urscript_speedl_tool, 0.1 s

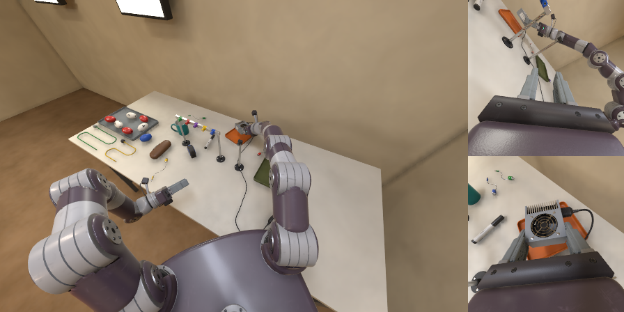R 72 662 786, -41 59 69, 86 1 50, 70. L -222 616 360, 79 3 61, 42 -74 -52, 32. Base. Camera 1561, 0 77 64, 100 0 0

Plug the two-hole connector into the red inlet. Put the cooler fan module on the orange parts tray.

speedl(in_tool([-0.056, -0.023, 0.098, 0.01, 0.00, -0.03]), a=5) # right
rq_move(93) # right
speedl(in_tool([0.000, 0.000, 0.000, 0.00, 0.00, 0.00]), a=5) # left
rq_move(167) # left
set_base([0.000, 0.000, 0.00])
